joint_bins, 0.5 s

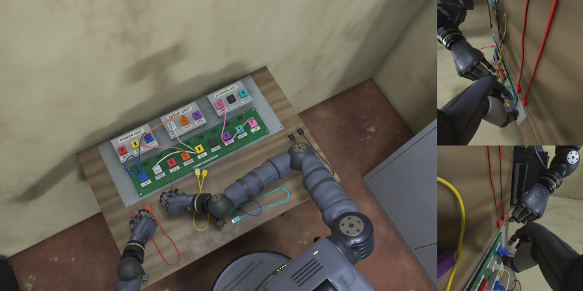R joints 60 23 -85 109 7 -53 -2, 550 62 68, 82 -7 -56, 8 100 0, 14, tips 15 27 124, 15 67 125, 7 44 75, -10 41 66, -22 39 60. L joints 25 55 -40 110 72 -30 -85, 562 186 42, 82 -7 -56, 9 100 0, 14, tips 15 -27 124, 15 -67 126, 7 -43 74, -10 -40 66, -21 -40 59. Torso joints 663. Base. Camera 195 187 1489, 25 -25 -94, -65 -76 3

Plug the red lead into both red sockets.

128 128 128 128 128 128 128 35 128 128 128 128 128 128 128 128 128 128 128 128 128 128 128 123 123 122 117 132 138 113 37 128 128 128 128 128 128 128 128 128 128 128 128 128 128 128 128 128 128 128
